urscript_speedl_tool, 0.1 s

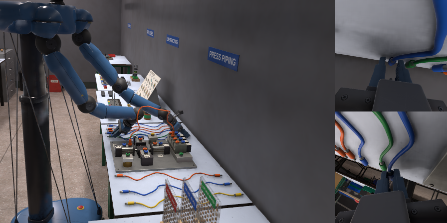R -283 725 1832, -64 73 25, 23 50 -84, 12. L 174 740 1949, 75 64 18, -24 0 97, 24. Base. Camera 1559, 2 29 96, 100 -7 0

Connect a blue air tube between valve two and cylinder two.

speedl(in_tool([0.000, 0.000, 0.000, 0.00, 0.00, 0.00]), a=5) # right
rq_move(255) # right
speedl(in_tool([0.000, 0.000, 0.000, 0.00, 0.00, 0.00]), a=5) # left
rq_move(251) # left
set_base([0.000, 0.000, 0.00])
